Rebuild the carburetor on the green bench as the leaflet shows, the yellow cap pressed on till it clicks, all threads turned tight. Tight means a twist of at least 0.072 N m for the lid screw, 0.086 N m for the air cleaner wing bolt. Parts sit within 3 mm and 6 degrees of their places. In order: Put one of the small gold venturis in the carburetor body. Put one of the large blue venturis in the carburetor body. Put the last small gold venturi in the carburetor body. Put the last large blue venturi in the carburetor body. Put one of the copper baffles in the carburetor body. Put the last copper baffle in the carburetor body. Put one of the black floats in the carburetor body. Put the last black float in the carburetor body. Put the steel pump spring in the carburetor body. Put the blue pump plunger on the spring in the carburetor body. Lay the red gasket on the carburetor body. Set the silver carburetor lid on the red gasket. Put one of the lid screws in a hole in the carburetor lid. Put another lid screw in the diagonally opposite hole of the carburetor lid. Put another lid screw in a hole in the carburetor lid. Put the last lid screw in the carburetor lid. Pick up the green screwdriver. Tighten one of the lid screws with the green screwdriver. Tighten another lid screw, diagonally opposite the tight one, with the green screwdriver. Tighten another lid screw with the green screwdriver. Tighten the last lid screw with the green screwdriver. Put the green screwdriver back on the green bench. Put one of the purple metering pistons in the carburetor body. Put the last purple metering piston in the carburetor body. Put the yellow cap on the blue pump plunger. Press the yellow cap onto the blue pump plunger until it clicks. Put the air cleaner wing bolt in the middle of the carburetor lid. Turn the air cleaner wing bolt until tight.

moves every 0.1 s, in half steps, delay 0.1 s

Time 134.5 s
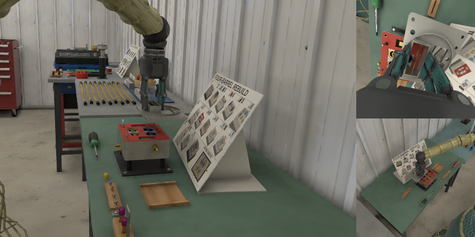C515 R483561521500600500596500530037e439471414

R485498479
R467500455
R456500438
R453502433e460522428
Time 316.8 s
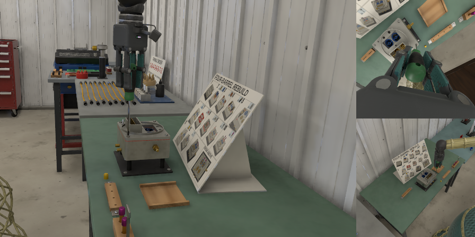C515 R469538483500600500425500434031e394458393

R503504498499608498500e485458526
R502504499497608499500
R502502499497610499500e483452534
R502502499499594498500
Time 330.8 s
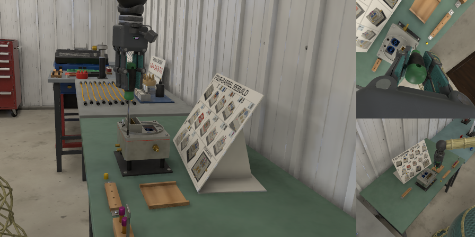C515 R469539483500600500411500454030e395459393

hold
hold
R500500500499494498500
R501494502497486499500
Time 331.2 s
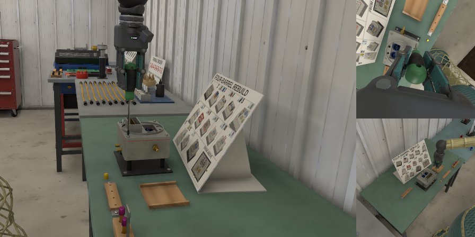C515 R469539483500600501408500460030e395459392

R501486502500478500500
R500478500500466500500
R500482500500440500500e506522487
R500490500500414500500e513536483
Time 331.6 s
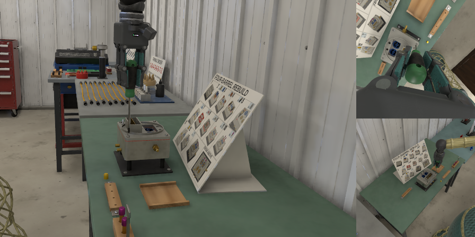C515 R469535483500600500420500440030e395461391

R502496499501400502500e513540483
R500496500501396502500e514538484
R498496501500396500500e513536487
R498494501500396500500e511534488
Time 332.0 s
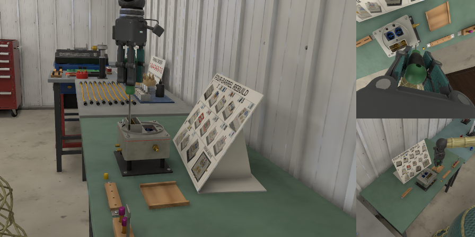C515 R469534483500600500482500402030e398469388

R500496500500394500500e513536490
R500496500501394502500e513534490
R500494500500394500500e512532493
R500494500500394500500
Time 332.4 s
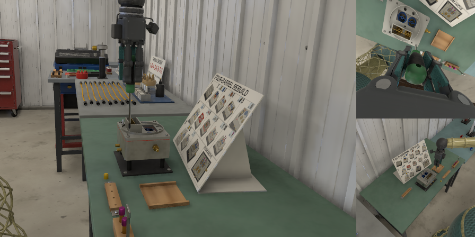C515 R469534483500600500557500418030e400477385

R499496498500396500500e510530494
R499496498500396500500e512536493
R500496500500394500500
R500496500500394500500e510528496
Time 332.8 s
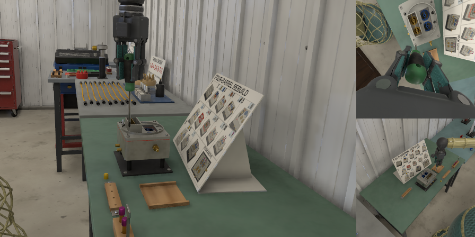C515 R469533482500600500599500483030e402483384

R497496499498396501500e511534495
R499496498498396501500
R501496497501394502500e508524497
R499496498501394502500e507528496
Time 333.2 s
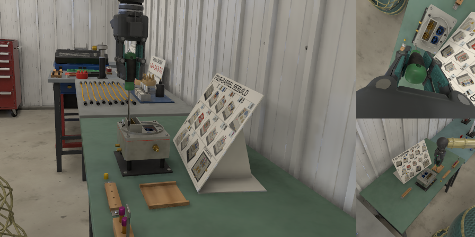C515 R469532482500600500581500559030e404489383

R499498498500394500500e507528496
R499498498500394500500e507528496
R499498498500396500500
R499502498501396502500e505524497
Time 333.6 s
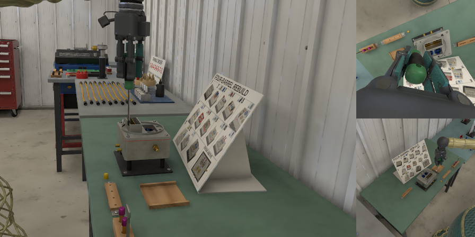C515 R469531481500600500515500599030e405495382

R499504498501396502500e508532497
R499506498500404500500
R500508500500428500500e504518500
R499510503500454500500e504518500
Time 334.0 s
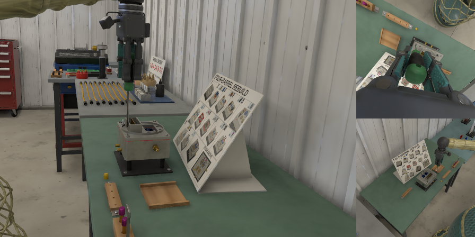C515 R469532481500600500445500583030e407500382

R501508502500478500500
hold
hold
R498500501500500500500
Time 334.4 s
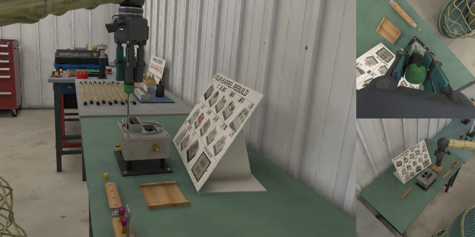C515 R469534481500600500433500574030e407501382

R500502500
R499516503
R501530506
R501530506
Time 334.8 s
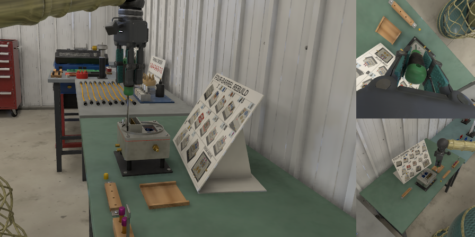C515 R469537481500600500433500574030e407503382

R499522503500506500500e501512497
R498512501500540500500e498502497
R498508501500576500500e496492498
R500508500498594501500e497490499
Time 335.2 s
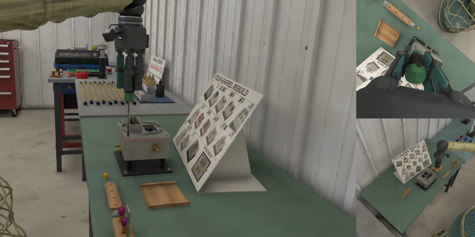C515 R469539482501600500457500590030e407502382

R500508500498592501500e498490501
R500508500500558500500e497492499
R500508500500522500500
hold
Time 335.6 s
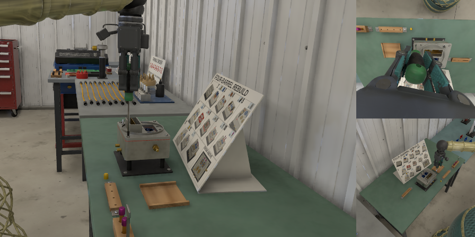C515 R469539482501600500500500600030e406500382

hold
R500504500500494500500
R500498500500488500500
R500488500501482502500
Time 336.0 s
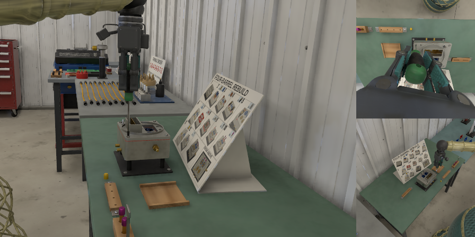C515 R469539482500600500496500600030e406500382

R498476501500472500500e495474503
R498470501500452500500e490460504
R497470499500434500500e495476503
R499478498500434500500e500498500
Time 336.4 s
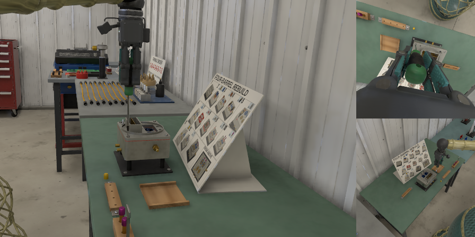C515 R469534482500600500462500592030e405495382

R498488497500442500500e502506499
R499500498500458500500e502510499
R498512501500474500500
R500512500498488501500
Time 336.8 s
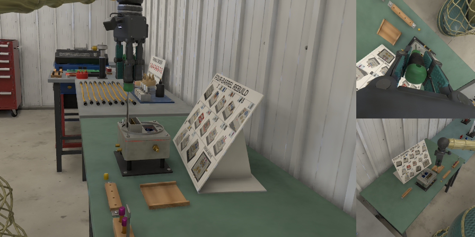C515 R468534481500600500434500575030e406497382

R500504500500496500500
hold
R498498501500500500500
R500502500
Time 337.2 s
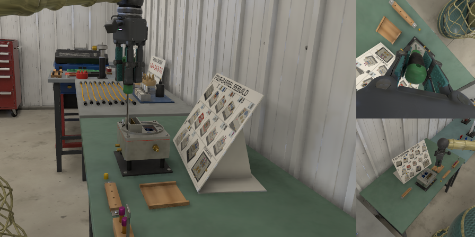C515 R468534481500600500432500574030e406497382

R502516503
R503528505
R503528505e504516500
R501520502500506500500e503516498
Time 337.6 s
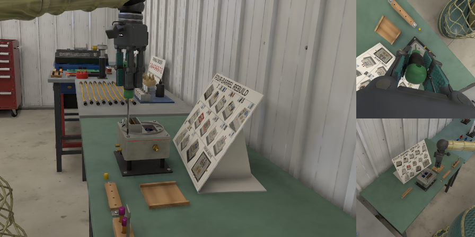C515 R469539482500600500433500574030e406499382

R498510501500538500500e499500498
R498508501500568500500e497492499
R500508500500552500500
hold
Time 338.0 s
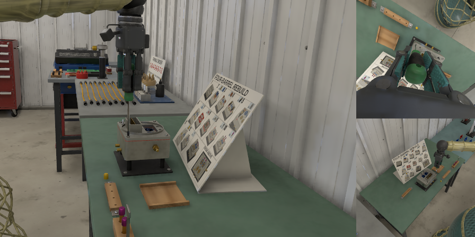C515 R469539482501600500461500592030e406498382

hold
hold
R499508503500544500500e498492501
R499510503500586500500e497484502
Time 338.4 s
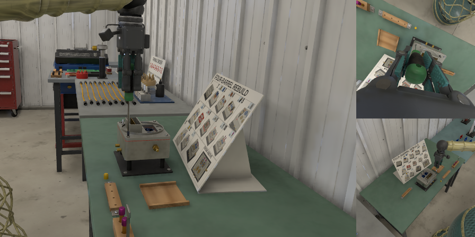C515 R469539482500600500474500596030e406497382

R499510503500602500500e497484502
R499510503500604500500e493480500
R501510502501604502500e494480501
R501510502500602500500e494480501
